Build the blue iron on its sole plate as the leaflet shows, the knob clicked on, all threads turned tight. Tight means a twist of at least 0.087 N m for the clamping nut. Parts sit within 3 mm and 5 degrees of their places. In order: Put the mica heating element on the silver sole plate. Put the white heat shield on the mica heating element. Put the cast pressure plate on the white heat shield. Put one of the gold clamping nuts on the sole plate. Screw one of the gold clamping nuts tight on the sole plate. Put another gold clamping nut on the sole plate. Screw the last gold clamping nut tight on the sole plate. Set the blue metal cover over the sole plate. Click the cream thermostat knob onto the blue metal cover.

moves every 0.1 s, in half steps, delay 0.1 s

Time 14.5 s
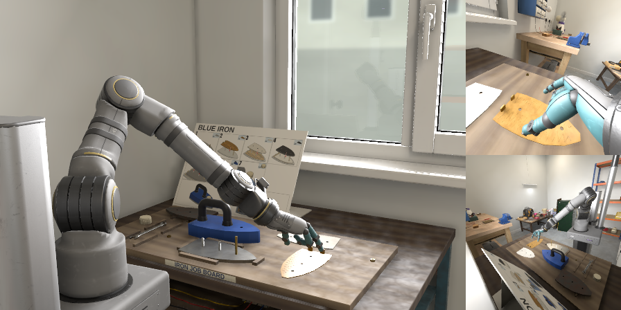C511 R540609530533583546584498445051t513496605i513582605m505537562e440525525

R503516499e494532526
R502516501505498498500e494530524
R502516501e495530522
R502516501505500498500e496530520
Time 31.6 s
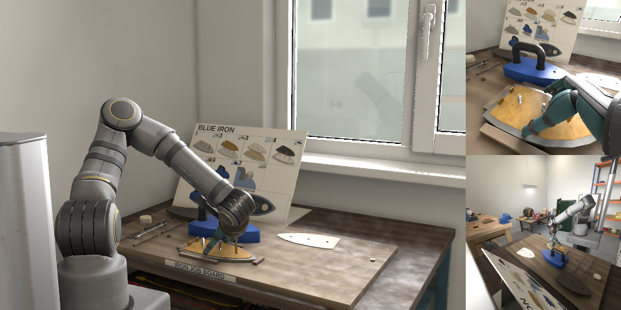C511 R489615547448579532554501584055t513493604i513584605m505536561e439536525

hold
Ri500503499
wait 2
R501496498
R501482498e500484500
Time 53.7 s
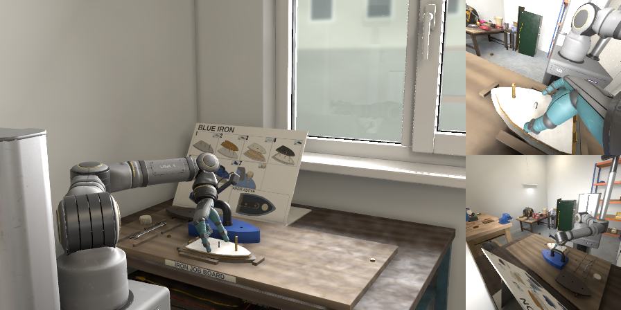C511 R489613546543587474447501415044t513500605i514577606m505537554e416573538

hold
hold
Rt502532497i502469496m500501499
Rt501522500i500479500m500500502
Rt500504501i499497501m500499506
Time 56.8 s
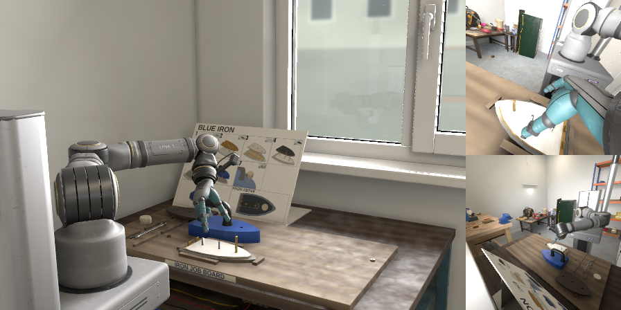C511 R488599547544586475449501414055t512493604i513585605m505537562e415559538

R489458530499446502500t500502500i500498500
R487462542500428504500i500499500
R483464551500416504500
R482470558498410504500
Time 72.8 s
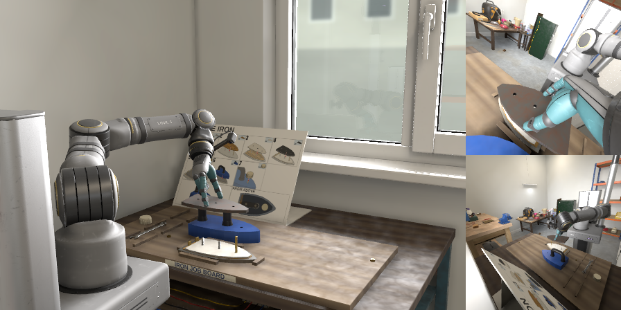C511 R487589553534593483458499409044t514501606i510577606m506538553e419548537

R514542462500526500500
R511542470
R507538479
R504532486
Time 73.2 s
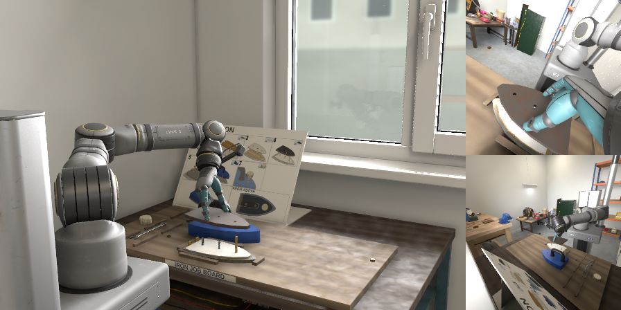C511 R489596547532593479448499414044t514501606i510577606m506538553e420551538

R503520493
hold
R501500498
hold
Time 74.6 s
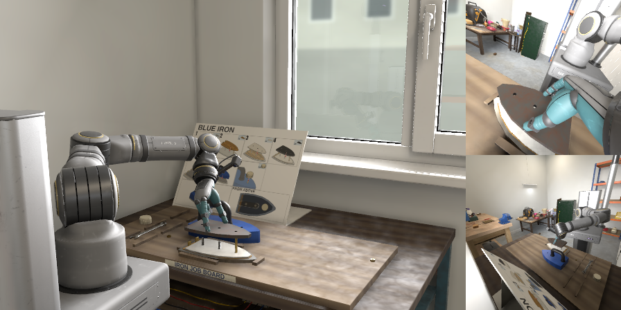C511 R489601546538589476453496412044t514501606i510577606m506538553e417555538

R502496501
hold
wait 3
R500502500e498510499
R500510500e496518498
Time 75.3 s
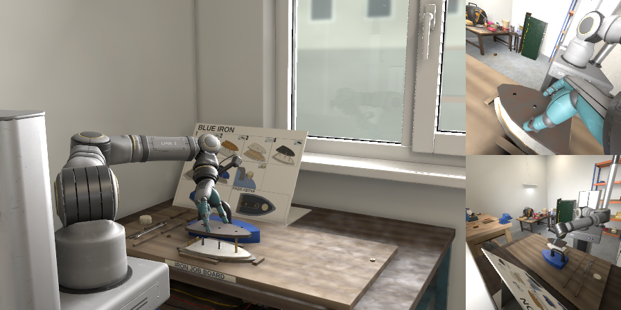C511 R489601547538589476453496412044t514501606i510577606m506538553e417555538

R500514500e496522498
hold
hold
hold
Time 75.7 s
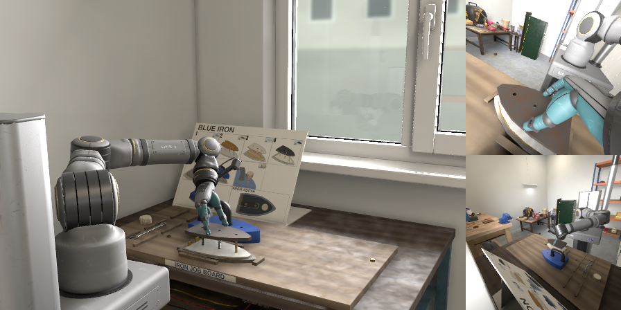C511 R489603547538589476453496412044t514501606i510577606m506538553e417558538

hold
R501500498
R501510498e500512500
R501526498e500528500
R500542500e500544500
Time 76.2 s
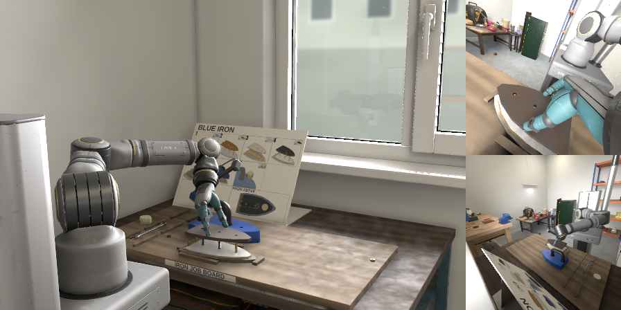C511 R489604547538589476453496412044t514501606i510577606m506538553e417559538

R500546500e498550499
R500538500e498544499
R500522500
hold
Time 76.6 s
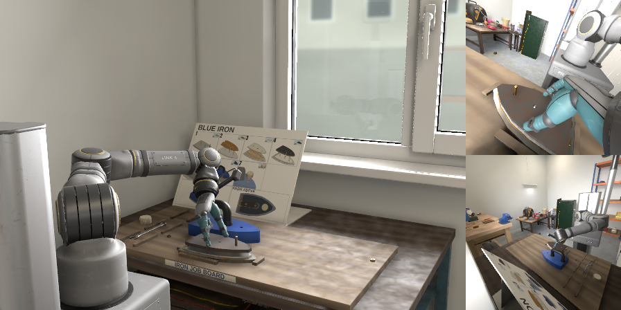C511 R489611547538589476453496412044t514501606i510577606m506538553e417566538

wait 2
R503502499t502544492
Rt501537495i505464495m500500501
Rt499517501i503484501m500499504
R501500498t499497500i503504500m500499507
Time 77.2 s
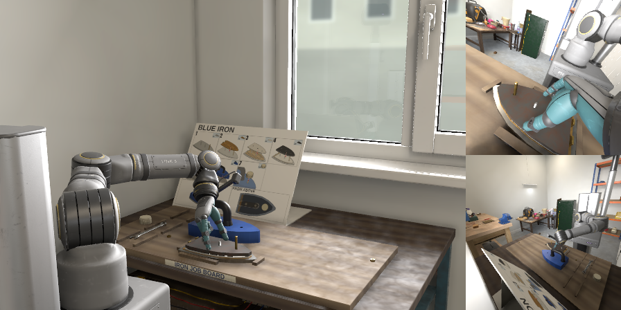C511 R489612547538589476453497412044t514501606i510577606m506538553e417567538

Rt499492499i503509499m500500505
Rt498490498i502511498m500500505
Rt499490497i501506498m500500504
Rt498493498i500501500
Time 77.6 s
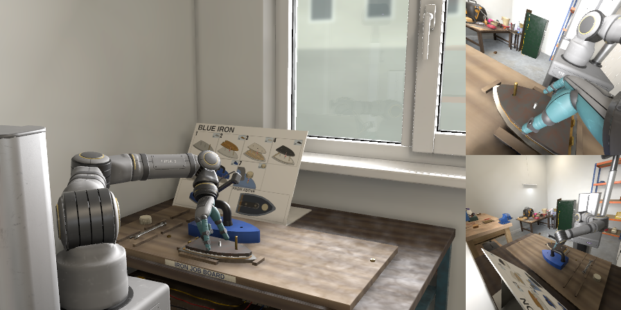C511 R489612547538589476453497412055t513494605i513586605m506537561e417567538

Rt499498499
Rt500502500
Rt501503501
hold
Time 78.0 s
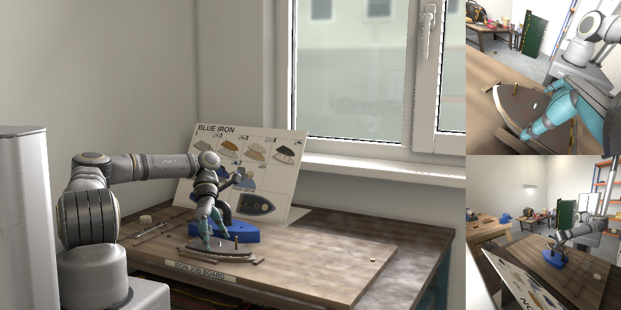C511 R489612547538589476453496412057t512492604i513586605m506537563e417567538

hold
hold
R502486501
R502470501
R502450501
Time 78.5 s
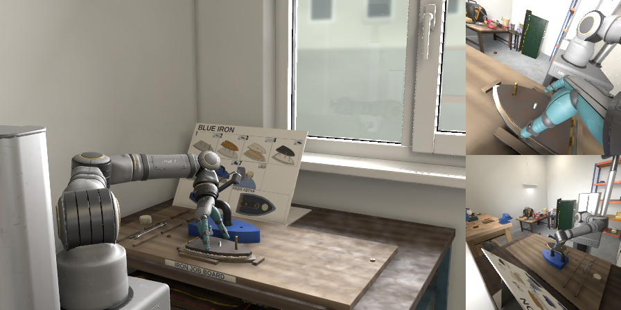C511 R489611547538589476453496412056t513493604i513586605m506537563e417566538

R501438498
R501438498
R501446498
R503462499
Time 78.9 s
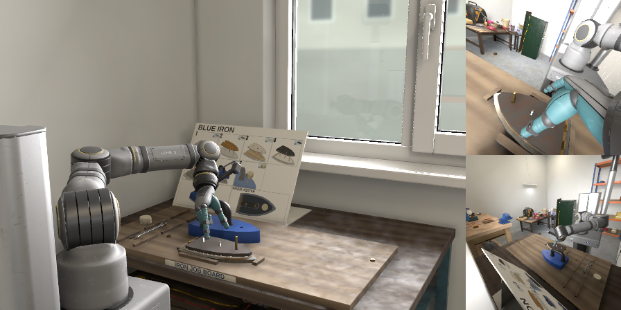C511 R489603547538589476453496412056t513493604i513586605m506537563e417562537

R503478499
hold
hold
hold
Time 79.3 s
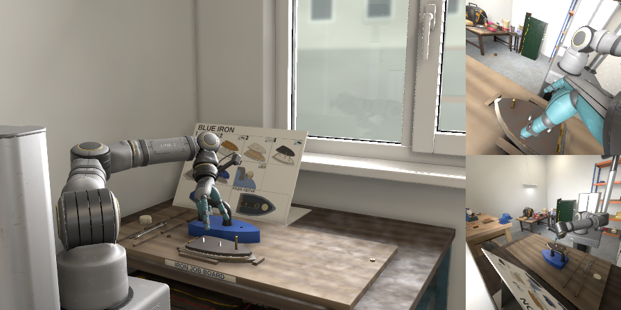C511 R489599547538589476453496412056t513493604i513586605m506537563e418561537

hold
B497497500
B487490500
B474480500
B465474500
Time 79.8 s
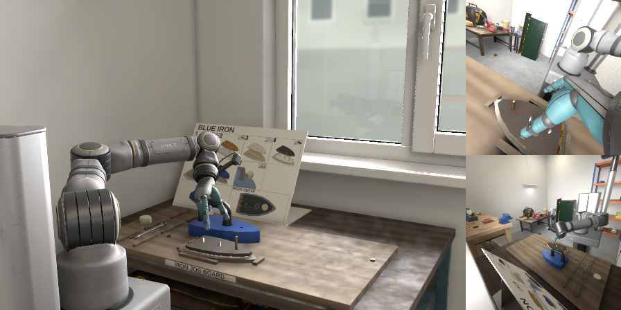C511 R490599543538589476453496412056t513493604i513586605m506537563e419561531

B465473500
B473479500
B486488500
R500502506500500500500
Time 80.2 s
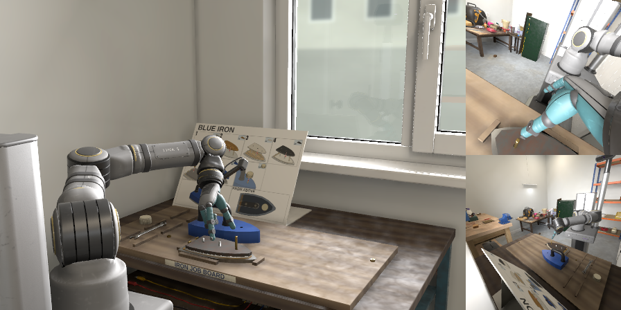C511 R494599526538590476453497412056t513493604i513586605m506537563e422561517

hold
hold
hold
hold
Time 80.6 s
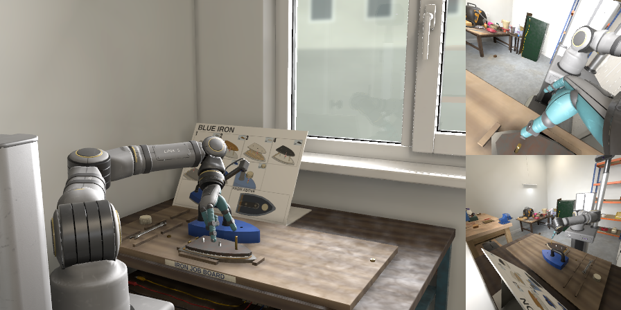C511 R494599527538589476453497412056t513493604i513586605m506537563e422561518

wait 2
Re500502500
R503498499e501508498
Re503514499
Re503520497
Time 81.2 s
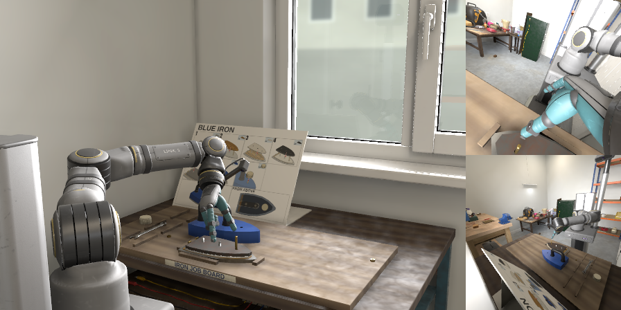C511 R494599527538589476453497412056t513493604i513586605m506537563e422562517

R500496500e503524497
Re504528495
R500498500e506532496
Re509534495
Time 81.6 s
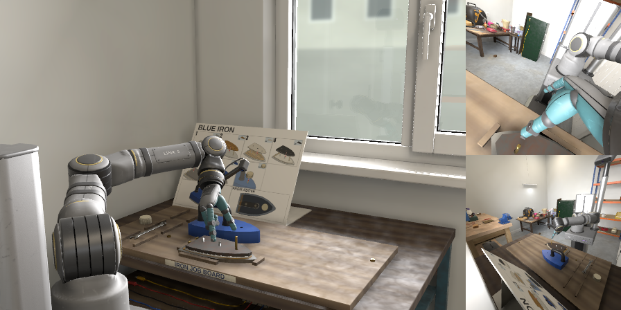C511 R493599527538590476453497412056t513493604i513586605m506537563e423566517

Re509530495
Re510520491
R503500499e511506489
Re510498487
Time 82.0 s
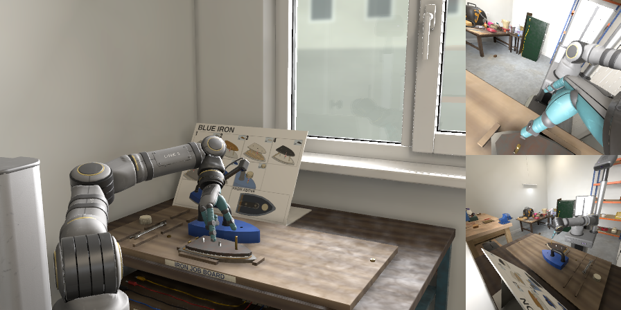C511 R493599527538589476453497412056t513493604i513586605m506537563e424569516

hold
hold
hold
hold
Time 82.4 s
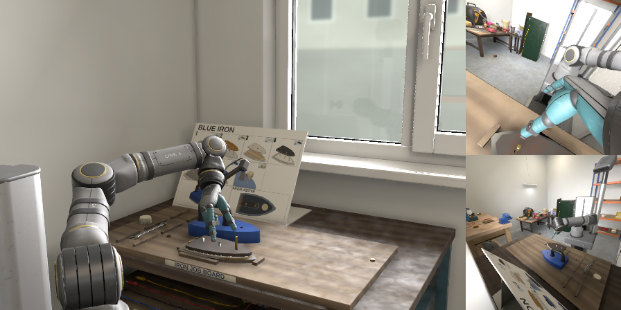C511 R494599527538589476453497412056t513493604i513586605m506537563e425569515

hold
hold
Ri500501500
Rt500498499i500502499
Rt500497499i500503499
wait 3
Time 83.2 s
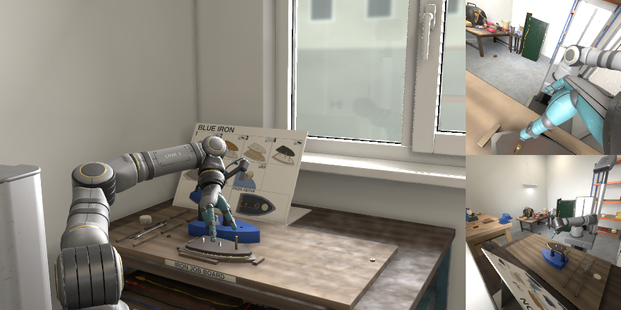C511 R494599527538589476453497412060t513490603i513588604m506537563e425569515

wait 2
R498492504499490502500t500508501i500496501
R494486508501478503500t500511498i500491500
R487482514502460505500t500514492i500489496
R483482519501442507500t500513487i500488488
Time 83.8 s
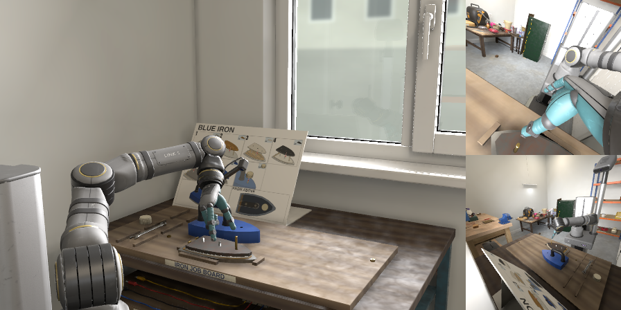C511 R493598528538590479458496409047t513499603i513581605m506537563e423567513

R476484525501426509500t500510489i500489488
R472486530500416511500t500510493i500490491
R471488533499410513500t501510498i501490497
R469490537497408512500t501511499i501491499
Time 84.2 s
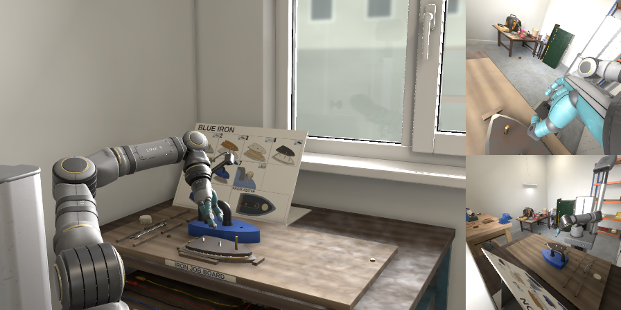C511 R490596532539592494494496400026t513513591i513566592m506537563e412562507

R470492540496406514500t500504500i500499500
R468494541495406511500t499500499i500498499m500500498
R469496543493406510500t500498500i501495500m499500500
R467498542493406510500t501500500i500495500
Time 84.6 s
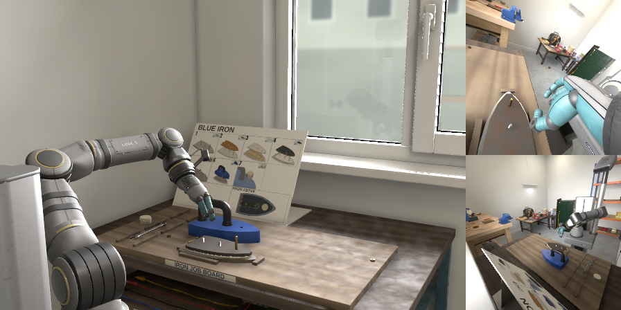C511 R484595538532594510542495409017t513519590i514561591m505537562e403556497

R468500545492406509500t501503500i501496500m500500501
R468500545490406509500t500504500i500498500
R468502545491406507500t499501499
R467504547491406507500t500503499i501496499m500500497
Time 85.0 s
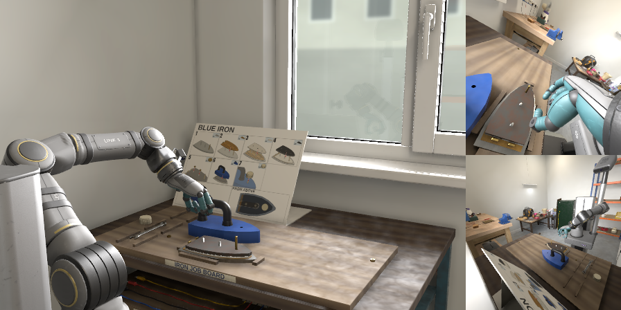C511 R479595546520596518580495441012t514521591i514556591m505537562e400549486

R467504547489406506500t500501500i500499500m500500499
R466506549490406504500i500498499
R466508549488406503500i499502501m500500502
R466510549488406502500
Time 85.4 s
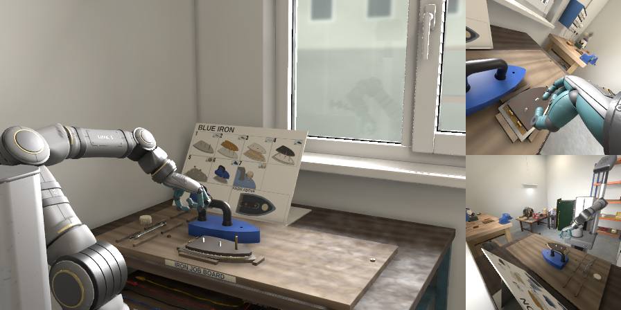C511 R473595553507598519599496486010t514523590i515554591m505537561e404542477

R466512549487406501500m500500501
R466512551487406499500
R466514551488406497500
R466518551490406498500
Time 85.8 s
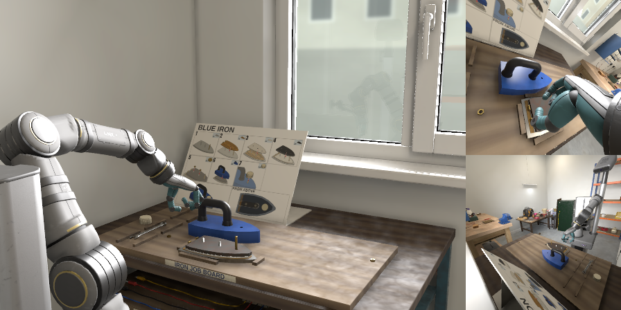C511 R468597560499599513594497535011t514523590i514556592m505537562e414535472

R466520549491406496500
R465522548491406496500
R465524548492406494500
R465526548492406492500
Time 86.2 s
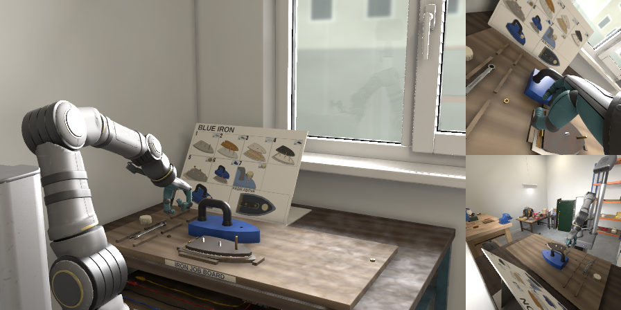C511 R462601567496600505565499576011t514523590i514556592m505537562e427531472

R469534543495410491500
R472542540497418492500
R479552530498440495500
R484558522499464497500
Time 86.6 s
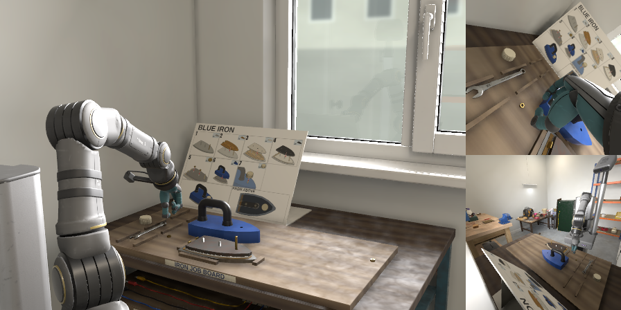C511 R457606574499600501525500597011t514523590i514556592m505537562e433532478

R492546514
hold
hold
R500504500
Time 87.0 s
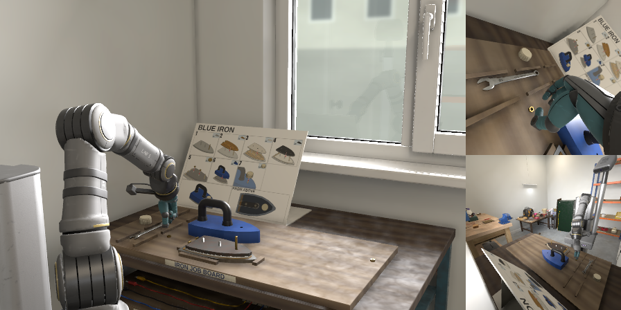C511 R455613576500600500514500599011t514523590i514556592m505537562e434533482

hold
hold
R503504499500486500500
R503510499500472500500
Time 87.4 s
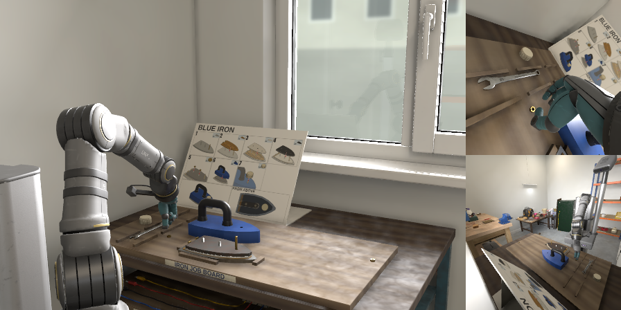C511 R455613576500600500513500599011t514523590i514556592m505537562e434533482

R504518500498456499500
R504524500500444500500
R504524500500444500500e534516523
R504520500501448503500e527516522
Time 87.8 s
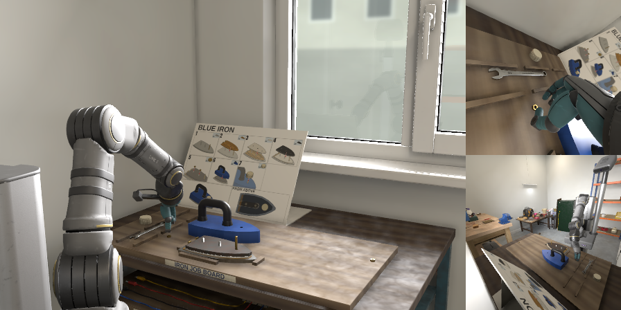C511 R456617576500600499488501599011t514523590i514556592m505537562e439534484

R502512501502464501500
hold
R500502500
hold
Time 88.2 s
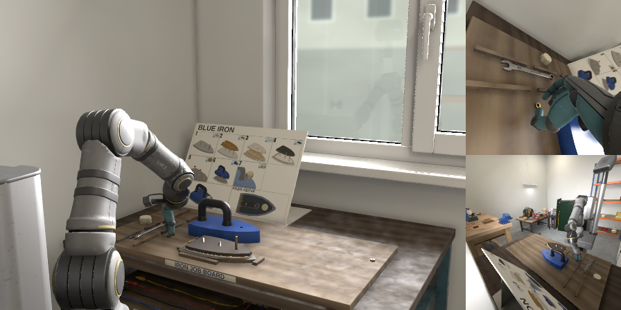C511 R456618576500600500473500596011t514523590i514556592m505537562e441536486

hold
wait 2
R503504499
R503508499
R503512499
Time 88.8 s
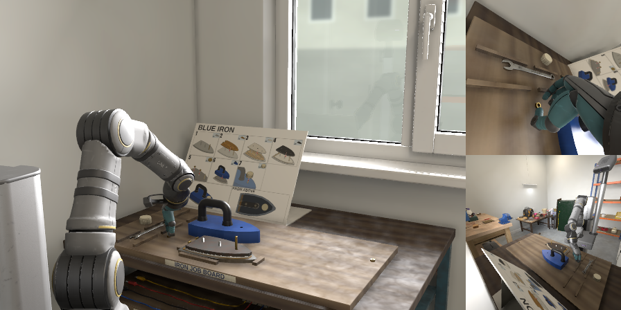C511 R456619576500600500473500596011t514523590i514556592m505537562e441536486

R502512501
R502512501
R500512500
R500512500
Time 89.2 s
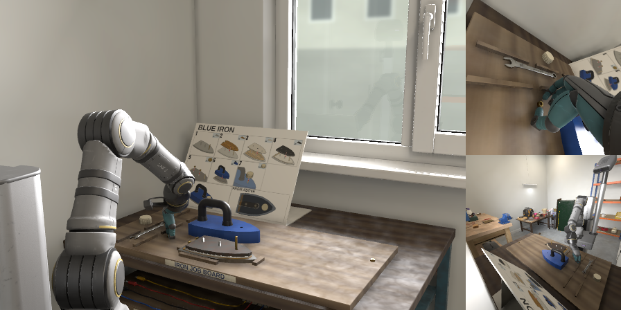C511 R456620576500600500473500596011t514523590i514556592m505537562e441536487

R501512498
R500498500
R501498498
Ri500500501
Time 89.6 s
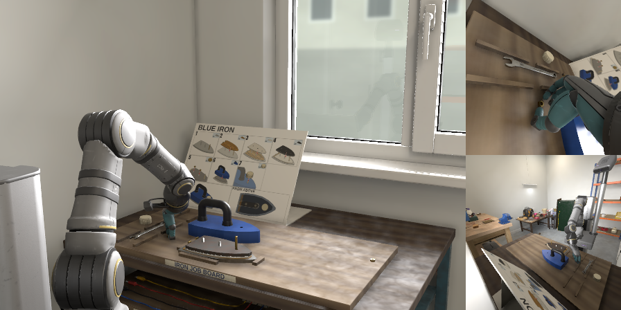C511 R456621576500600500473500596011t514523590i514556591m505537562e442536487

hold
hold
hold
R500500500
hold
R498500499
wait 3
Rt500503500i500497500
Rt501505500i501495500
